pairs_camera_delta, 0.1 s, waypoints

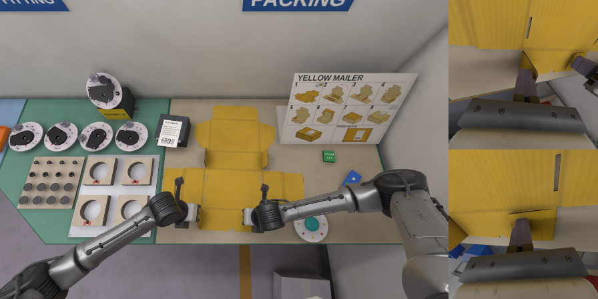R 95 254 773, -23 35 91, 97 13 19, 0. L -103 228 737, 36 36 86, 93 -8 -35, 0. Base. Head -11 69. Camera 835, 0 -36 -93

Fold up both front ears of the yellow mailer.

R: position x=+0 y=+1 z=+2 rotation rx=+0.1 ry=-0.4 rz=+0.1 grip=+1 | L: position x=+17 y=+3 z=+4 rotation rx=+1.6 ry=+1.3 rz=-0.7 | base forward=+0 left=+0 turn_left=+0.0 | head pan=-0.2 tilt=-0.1
